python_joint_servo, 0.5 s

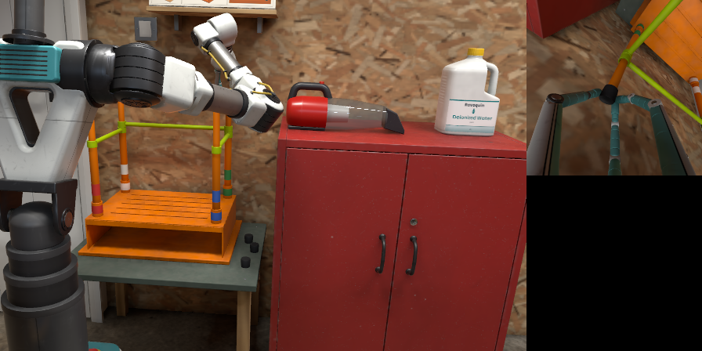R joints 79 40 -42 99 50 -92 -59, 822 -270 983, 64 7 -77, -13 99 -1, 17, tips 0 -34 200, 5 4 198, -3 4 198. Torso joints 205. Base. Camera -821 -520 1154, 96 6 -28, 7 -100 3
arm.servo_j([1.372, 0.696, -0.734, 1.730, 0.879, -1.600, -1.022])
arm.gripper.move(0.017)
arm.move_thumb(0.000, -0.034, 0.200)
arm.move_index(0.005, 0.004, 0.198)
arm.move_middle(-0.003, 0.004, 0.198)
torso.move(0.205)
base.move(0.000, 0.000, 0.000)

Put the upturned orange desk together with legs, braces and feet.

arm.servo_j([1.376, 0.696, -0.736, 1.738, 0.875, -1.605, -1.021])
arm.gripper.move(0.003)
arm.move_thumb(0.000, -0.034, 0.199)
arm.move_index(0.004, 0.002, 0.196)
arm.move_middle(0.003, -0.005, 0.192)
